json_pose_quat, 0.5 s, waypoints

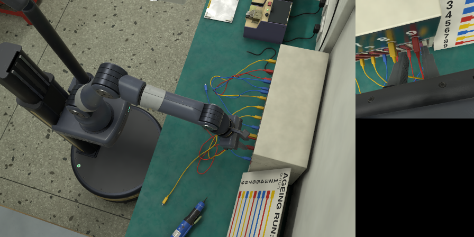R 725 -10 1005, 52 3 -85, 7 -100 1, 24. Base. Camera 749 -410 2248, -21 32 -92, 95 30 -11
{"arm": {"position": [0.725, -0.010, 1.005], "rotation": [0.005, -0.962, -0.034, -0.270], "gripper": 0.024}, "base": [0.000, 0.000, 0.000]}

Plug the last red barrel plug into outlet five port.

{"arm": {"position": [0.660, 0.014, 0.999], "rotation": [0.057, -0.935, -0.275, -0.215]}}
